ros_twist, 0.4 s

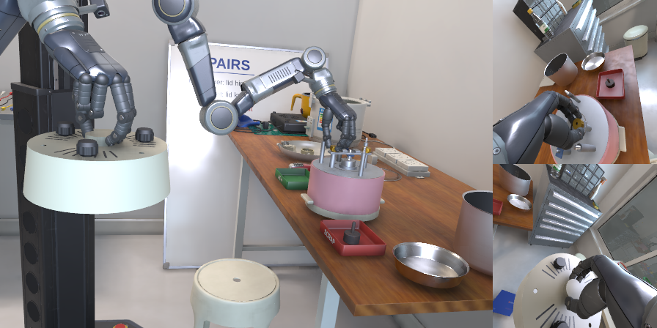R 408 -268 306, 0 0 -100, 99 15 0, 32, tips 14 23 124, 24 69 125, 6 71 125, -10 43 56, -22 42 51. L 448 457 187, 0 0 -100, -100 9 0, 14, tips 17 -32 124, 25 -62 125, 6 -61 125, -10 -43 56, -22 -42 51. Base. Camera 927 -674 460, -53 80 -28, 81 58 9

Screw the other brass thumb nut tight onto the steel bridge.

right_twist: {linear: {x: 0.000, y: 0.000, z: 0.000}, angular: {x: 0.00, y: 0.00, z: 0.00}}
right_gripper: {position: 0.017}
right_thumb: {thumb_x: 0.000, thumb_y: 0.000, thumb_z: 0.000}
right_index: {index_x: 0.000, index_y: 0.000, index_z: 0.000}
right_middle: {middle_x: 0.000, middle_y: 0.000, middle_z: 0.000}
right_ring: {ring_x: 0.000, ring_y: 0.000, ring_z: 0.000}
right_little: {little_x: 0.000, little_y: 0.000, little_z: 0.000}
left_twist: {linear: {x: 0.002, y: 0.000, z: 0.014}, angular: {x: 0.00, y: 0.00, z: 1.07}}
left_gripper: {position: 0.020}
left_thumb: {thumb_x: 0.003, thumb_y: 0.021, thumb_z: 0.005}
left_index: {index_x: 0.003, index_y: -0.018, index_z: 0.003}
left_middle: {middle_x: 0.000, middle_y: -0.012, middle_z: 0.003}
left_ring: {ring_x: 0.000, ring_y: 0.000, ring_z: 0.000}
left_little: {little_x: 0.000, little_y: 0.000, little_z: 0.000}
cmd_vel: {linear: {x: 0.000, y: 0.000}, angular: {z: 0.000}}
